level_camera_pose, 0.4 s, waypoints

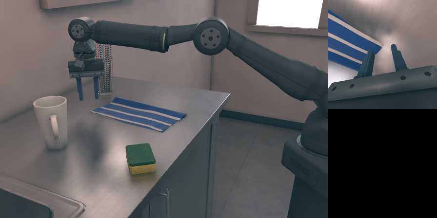R -258 378 1010, -1 100 0, -96 -1 -29, 40. Camera 446, 0 39 92, 100 0 0
R436594503499600500404499471040

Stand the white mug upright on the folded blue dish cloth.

R450588499499600501404499471040
